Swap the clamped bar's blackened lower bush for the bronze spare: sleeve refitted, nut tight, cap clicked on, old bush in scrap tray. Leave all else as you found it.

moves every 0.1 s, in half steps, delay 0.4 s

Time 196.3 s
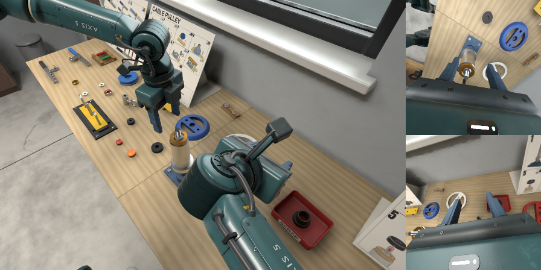C548 R535593317556558559572500431058e536557216 L477607358500600500554500584062e405530361

L460588546
L465578542
L473560530
L482540520
L491522510
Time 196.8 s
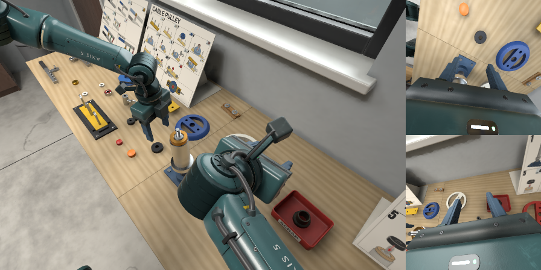C548 R535593317556558559572500431058e536557216 L465631372500600500554500584062e399543366

L496510506
hold
hold
hold
hold
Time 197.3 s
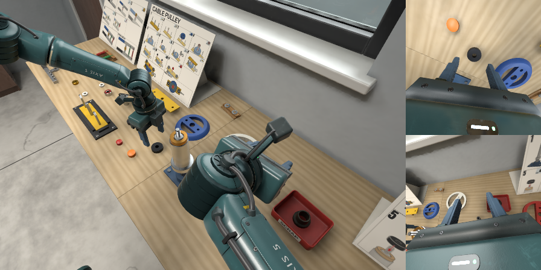C548 R535593317556558559572500431058e536557216 L459646379500600500554500584062e396552366

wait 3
L501500502
hold
hold
L502516499500500500497
L503530501500500500496
L501540502
L501542502
